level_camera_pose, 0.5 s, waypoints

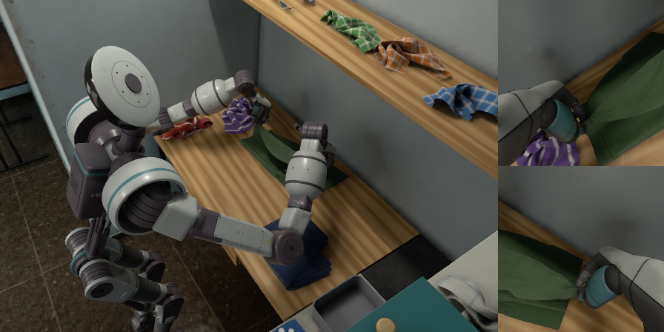R 323 1233 1219, -14 99 -9, 84 17 51, 0, tips 21 52 151, 30 71 154, 5 70 154. L 73 1271 1560, -17 98 -10, -83 -20 -52, 0, tips 23 -50 152, 30 -69 154, 7 -66 152. Base. Camera 2212, 2 71 70, 100 -2 0
R581808555486599491584517551000t500500500i500500500m500500500 L518818640483598490417480448000t500500500i500500500m500500500 B500500500

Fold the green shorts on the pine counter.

R568801547490599494585512552000t504523490i499482493m501492496 L508813633483598490417480448000t502476489i499518492m500505497
